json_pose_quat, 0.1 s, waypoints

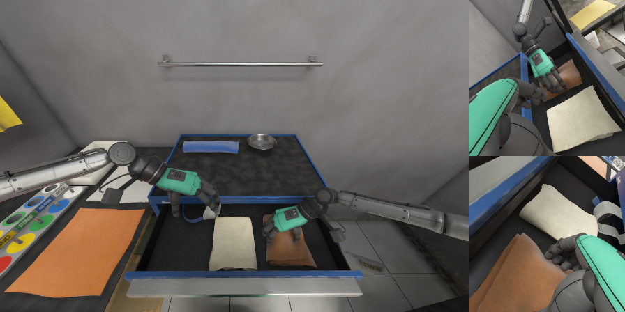R 349 -163 24, -9 0 -100, -1 100 0, 80, tips 15 -1 125, 21 94 126, 4 94 126, -12 90 121, -27 91 109. L 348 106 200, -7 -15 -99, -7 99 -14, 95, tips 15 8 124, 21 -102 125, 4 -102 126, -13 -102 121, -28 -100 105. Base. Head 0 36. Camera 100 0 580, 79 0 -61, 0 -100 0
{"right": {"position": [0.349, -0.163, 0.024], "rotation": [0.044, 0.004, -0.999, 0.001], "gripper": 0.080, "thumb": [0.015, -0.001, 0.125], "index": [0.021, 0.094, 0.126], "middle": [0.004, 0.094, 0.126], "ring": [-0.012, 0.090, 0.121], "little": [-0.027, 0.091, 0.109]}, "left": {"position": [0.348, 0.106, 0.200], "rotation": [0.039, 0.035, -0.996, 0.072], "gripper": 0.095, "thumb": [0.015, 0.008, 0.124], "index": [0.021, -0.102, 0.125], "middle": [0.004, -0.102, 0.126], "ring": [-0.013, -0.102, 0.121], "little": [-0.028, -0.100, 0.105]}, "base": [0.000, 0.000, 0.000], "head": [-0.001, 0.629]}

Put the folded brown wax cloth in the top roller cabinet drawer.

{"right": {"position": [0.349, -0.166, 0.022], "rotation": [0.045, -0.003, -0.999, 0.001], "gripper": 0.081, "thumb": [0.015, -0.002, 0.125], "middle": [0.004, 0.095, 0.126]}, "left": {"position": [0.348, 0.105, 0.200], "rotation": [0.037, 0.032, -0.996, 0.075], "gripper": 0.096, "index": [0.021, -0.101, 0.125], "middle": [0.004, -0.103, 0.125], "little": [-0.028, -0.101, 0.104]}, "head": [-0.003, 0.629]}
